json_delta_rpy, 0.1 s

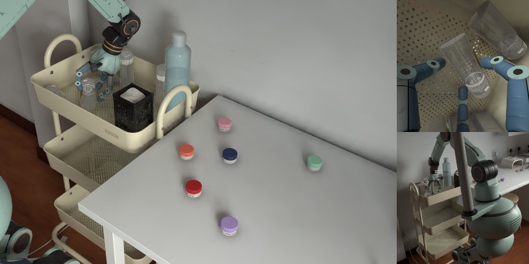R 465 39 7, -29 29 -91, 30 93 21, 63, tips 0 -40 146, 35 20 146, -34 20 147. Base. Camera -433 -831 821, 69 37 -62, 52 -85 6

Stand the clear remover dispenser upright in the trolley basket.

{"arm": {"position": {"x": 5.0, "y": 1.1, "z": 7.8}, "rotation": {"roll": -0.1, "pitch": -1.1, "yaw": 1.6}, "grip": 0.43}}
